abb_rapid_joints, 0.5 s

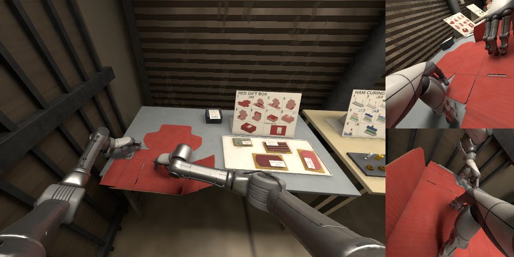R joints 49 6 -72 75 40 -45 11, 575 197 15, 3 3 -100, 38 92 4, 104, tips 8 -13 132, 24 112 135, 6 114 135, -11 113 131. L joints 29 33 1 57 77 -65 -61, 697 412 12, 12 -23 -97, -71 66 -24, 28, tips 15 -20 122, 17 -81 123, 7 -47 80, -11 -43 72. Torso joints 822. Base. Head 5 41. Camera 135 8 729, 75 6 -66, 8 -100 0
T_ROB_R: MoveAbsJ [49.4,6.4,-72.1,75.5,40.5,-45.0,11.2], vmax, fine, tool0;
T_ROB_R: g_MoveTo 103.7;
T_ROB_R: Set_thumb [8.4,-12.8,131.6];
T_ROB_R: Set_index [24.4,112.4,134.6];
T_ROB_R: Set_middle [6.5,113.8,135.2];
T_ROB_R: Set_ring [-11.5,113.4,131.2];
T_ROB_L: MoveAbsJ [29.5,33.1,0.6,57.3,76.7,-65.5,-61.3], vmax, fine, tool0;
T_ROB_L: g_MoveTo 27.5;
T_ROB_L: Set_thumb [14.7,-20.3,122.4];
T_ROB_L: Set_index [16.8,-80.9,123.3];
T_ROB_L: Set_middle [6.7,-47.2,80.5];
T_ROB_L: Set_ring [-10.6,-43.4,71.5];
Set_torso [822.2];
Set_base [0.0,0.0,0.0];
Set_head [4.7,41.3];

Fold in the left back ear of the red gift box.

T_ROB_R: MoveAbsJ [49.3,5.9,-72.9,73.0,42.2,-44.0,9.7], vmax, fine, tool0;
T_ROB_R: g_MoveTo 94.9;
T_ROB_R: Set_thumb [9.6,-5.4,133.0];
T_ROB_R: Set_index [24.5,112.5,134.6];
T_ROB_R: Set_middle [6.6,100.9,138.1];
T_ROB_R: Set_ring [-11.1,113.7,130.9];
T_ROB_L: MoveAbsJ [28.2,32.1,-0.4,62.5,74.4,-64.9,-56.5], vmax, fine, tool0;
T_ROB_L: g_MoveTo 21.3;
T_ROB_L: Set_thumb [15.1,-20.0,122.4];
T_ROB_L: Set_index [16.9,-81.0,123.3];
T_ROB_L: Set_ring [-10.6,-43.5,71.6];
Set_torso [821.0];
Set_base [0.1,0.2,0.0];
